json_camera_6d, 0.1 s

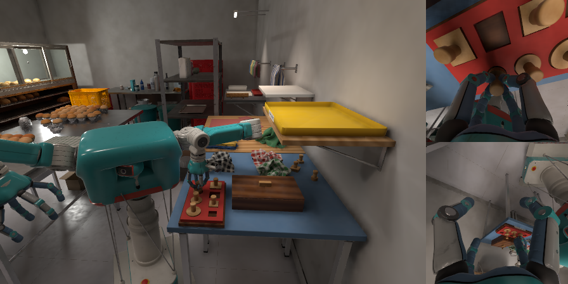R -419 180 527, 42 79 44, 29 -58 76, 100, tips 0 -57 123, 56 0 123, 0 56 123, -56 0 123. L -62 181 907, -3 91 42, 35 40 -85, 13, tips 0 13 122, 13 0 122, 0 -13 122, -13 0 122. Base. Camera 567, -2 -93 -38
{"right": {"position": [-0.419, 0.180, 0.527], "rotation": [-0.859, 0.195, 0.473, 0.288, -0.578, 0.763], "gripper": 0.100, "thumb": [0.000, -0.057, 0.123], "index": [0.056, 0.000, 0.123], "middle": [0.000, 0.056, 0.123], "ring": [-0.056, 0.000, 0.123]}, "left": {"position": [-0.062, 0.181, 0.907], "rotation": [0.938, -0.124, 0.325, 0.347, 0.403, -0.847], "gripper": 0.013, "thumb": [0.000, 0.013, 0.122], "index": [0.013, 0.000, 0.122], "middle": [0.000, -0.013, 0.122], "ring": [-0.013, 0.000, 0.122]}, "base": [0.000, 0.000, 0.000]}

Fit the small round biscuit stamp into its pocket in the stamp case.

{"right": {"position": [-0.419, 0.180, 0.527], "rotation": [-0.859, 0.196, 0.473, 0.288, -0.578, 0.764], "gripper": 0.100, "thumb": [0.000, -0.057, 0.123], "index": [0.057, 0.000, 0.123], "middle": [0.000, 0.057, 0.123], "ring": [-0.057, 0.000, 0.123]}, "left": {"position": [-0.062, 0.185, 0.908], "rotation": [0.937, -0.120, 0.327, 0.347, 0.416, -0.841], "gripper": 0.000, "thumb": [0.000, 0.003, 0.117], "index": [-0.004, -0.001, 0.113], "middle": [0.000, 0.005, 0.112], "ring": [0.006, -0.001, 0.112]}, "base": [0.000, 0.000, 0.000]}
